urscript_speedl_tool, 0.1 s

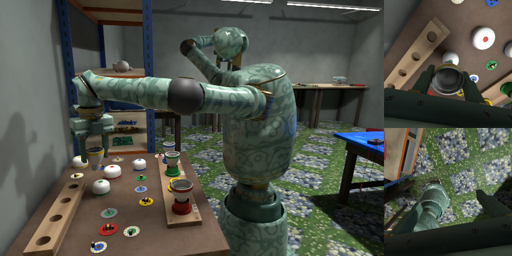R 202 75 1552, 0 100 -1, 65 1 76, 110. L -290 283 679, -1 100 -1, 75 1 66, 54. Base. Camera 411, 0 27 96, 100 -2 0

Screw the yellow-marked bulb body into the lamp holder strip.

speedl(in_tool([0.000, 0.000, 0.000, 0.00, 0.00, 0.00]), a=5) # right
rq_move(0) # right
speedl(in_tool([-0.092, 0.087, -0.013, 0.00, 0.01, -0.72]), a=5) # left
rq_move(144) # left
set_base([0.000, 0.000, 0.00])
